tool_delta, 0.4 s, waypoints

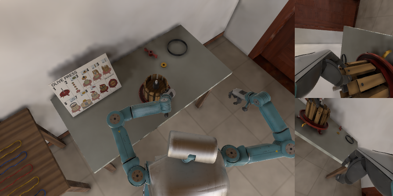R 563 1162 550, -1 100 0, -45 0 89, 19, tips 15 23 124, 15 71 126, 6 44 74. L 124 1170 604, -39 74 54, -81 1 -59, 14, tips 16 -26 124, 15 -65 125, 7 -45 63. Base. Camera 2107, 1 90 43, 100 -1 0

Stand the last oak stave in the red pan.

R500500500500501501501t500500500i500499500m499500499 L507500509500500500486t501492498i501507498m500500501 B500500500
